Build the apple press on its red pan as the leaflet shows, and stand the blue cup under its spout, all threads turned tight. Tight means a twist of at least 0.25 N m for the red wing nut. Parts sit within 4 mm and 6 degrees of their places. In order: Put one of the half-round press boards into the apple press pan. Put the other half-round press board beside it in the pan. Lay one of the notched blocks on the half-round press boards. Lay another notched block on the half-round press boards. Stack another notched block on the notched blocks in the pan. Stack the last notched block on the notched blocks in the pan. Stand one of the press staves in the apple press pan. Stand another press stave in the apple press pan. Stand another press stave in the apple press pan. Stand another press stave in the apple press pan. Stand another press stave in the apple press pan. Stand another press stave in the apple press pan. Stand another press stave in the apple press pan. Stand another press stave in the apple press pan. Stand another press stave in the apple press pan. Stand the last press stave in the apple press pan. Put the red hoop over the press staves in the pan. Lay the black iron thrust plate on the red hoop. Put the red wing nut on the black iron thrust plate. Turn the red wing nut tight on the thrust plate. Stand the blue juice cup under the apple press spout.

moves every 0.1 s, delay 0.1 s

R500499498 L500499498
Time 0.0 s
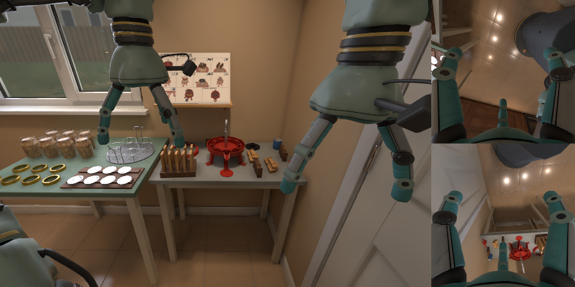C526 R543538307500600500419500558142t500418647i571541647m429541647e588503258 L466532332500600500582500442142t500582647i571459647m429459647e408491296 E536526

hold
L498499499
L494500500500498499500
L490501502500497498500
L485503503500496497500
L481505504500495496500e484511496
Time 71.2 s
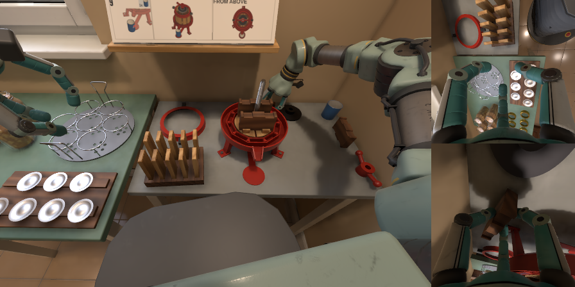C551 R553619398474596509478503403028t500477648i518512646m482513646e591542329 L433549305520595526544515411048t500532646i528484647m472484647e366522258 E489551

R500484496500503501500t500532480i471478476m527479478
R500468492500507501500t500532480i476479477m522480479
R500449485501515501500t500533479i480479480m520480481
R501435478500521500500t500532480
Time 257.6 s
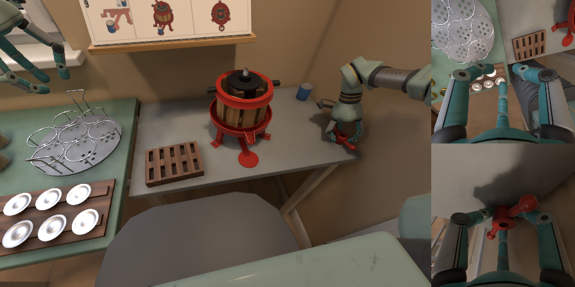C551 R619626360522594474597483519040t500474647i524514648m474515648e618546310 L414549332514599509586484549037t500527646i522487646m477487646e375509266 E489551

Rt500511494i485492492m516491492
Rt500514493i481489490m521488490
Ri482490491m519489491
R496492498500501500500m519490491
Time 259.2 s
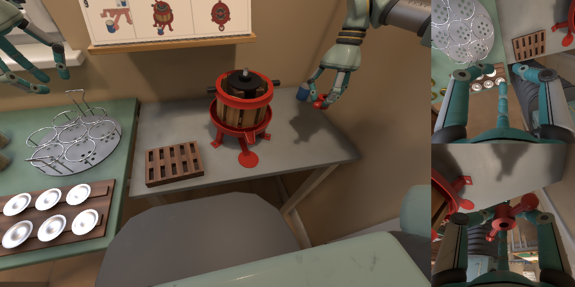C551 R575577362485594469556483419037t500475646i524513646m476513646e609528314 L414549332514599509586484549037t500527646i522487646m477487646e375509265 E489551

R439446505500545500500
R437450506500544500500
R437454506500542500500
R435461506500541501500
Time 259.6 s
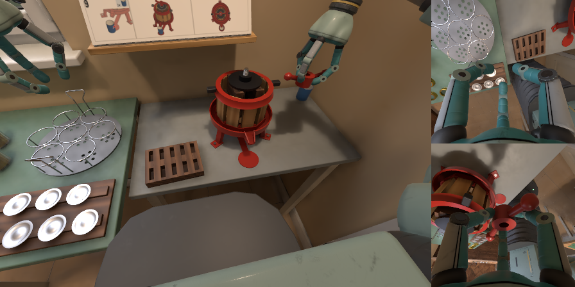C551 R554561365472594481510483402037t500475646i524513646m476513646e605525316 L414549332514599509586484549037t500527646i522487646m477487646e375509265 E489551

R435469506500540501500
R434480507500540501500
R435490510500540501500
R443499514500539501500m526488487
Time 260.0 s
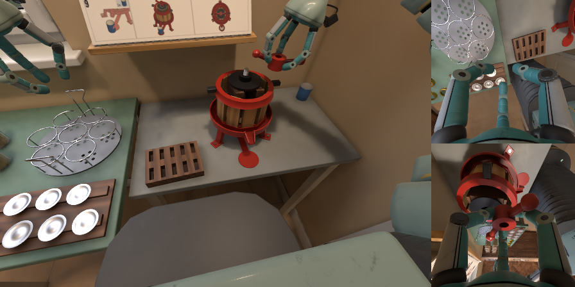C551 R535555368467594493471483406037t500475645i524513646m476513646e597525321 L414549332514599509586484549037t500527646i522487646m477487646e375509265 E489551

R455504518500537501500
R471504516500530501500
R485502510
hold
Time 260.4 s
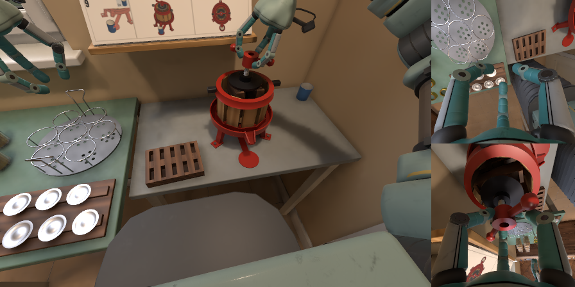C551 R522557373466594505440483422037t500476645i526512646m479516645e591527326 L414549332514599509586484549037t500527646i522487646m477487646e376509265 E489551

R500497501500502500500i471488484m522484488
R501497500
Rt500518492i470490484m520483488
hold
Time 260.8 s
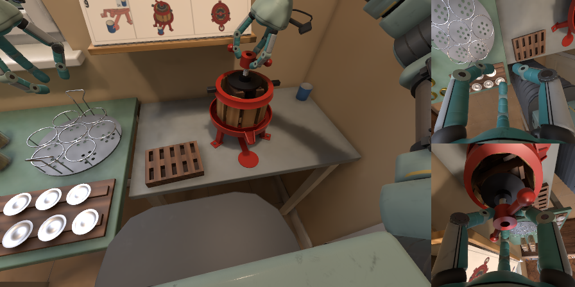C551 R522557374466594506439483423037t500475645i526512646m480516645e590527326 L414549332514599509586484549037t500527646i522487646m477487646e375509266 E489551

R500499501498500499500
R500501502496500497500i469490483m519482488
R500503503494500495500
R500504504494500494500
R500504502495500496500
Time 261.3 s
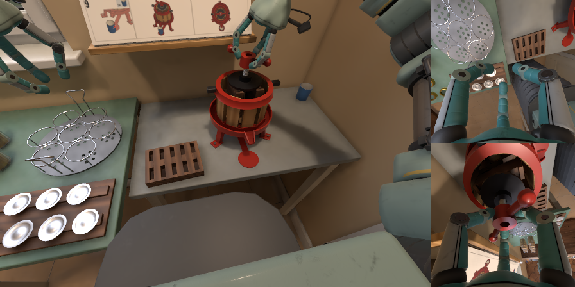C551 R522558375469595501438481423037t500475645i523514645m476512645e586526327 L414549332514599509586484549037t500527646i522487646m477487646e375509266 E489551

R501503499i474488486m526488487
R501502498i476487487
R502502497
R501501498i476486487m528490487
